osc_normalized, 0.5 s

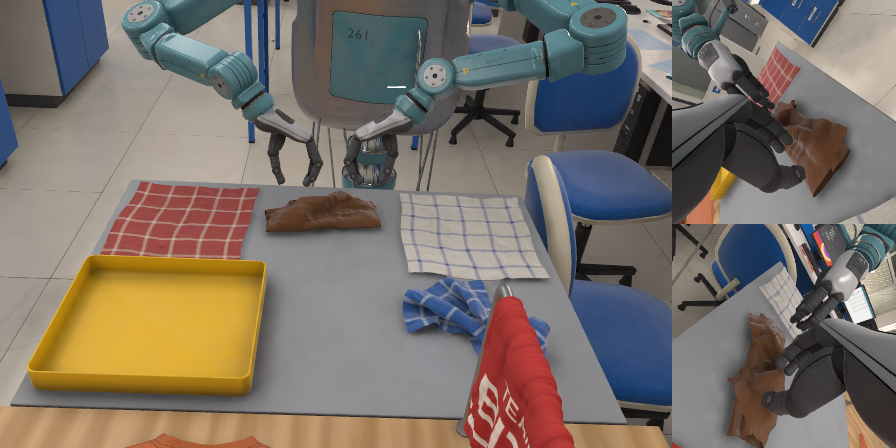R 419 -126 80, 25 8 -96, -7 100 7, 35, tips 15 22 124, 21 72 125, 4 72 125. L 393 20 86, 27 1 -96, -14 99 -3, 30, tips 15 -24 124, 21 -69 125, 4 -69 125. Base. Camera 1446 62 685, -82 -8 -56, -13 99 5

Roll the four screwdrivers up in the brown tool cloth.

[-0.036, 0.069, -0.176, 0.000, 0.000, 0.000, 0.27, 0.000, 0.000, 0.000, 0.000, 0.000, 0.000, 0.000, 0.000, 0.000, -0.057, 0.109, -0.030, -0.029, -0.065, 0.121, 0.38, 0.000, 0.000, 0.000, 0.000, 0.000, 0.000, 0.000, 0.000, 0.000, 0.000, 0.000, 0.000]
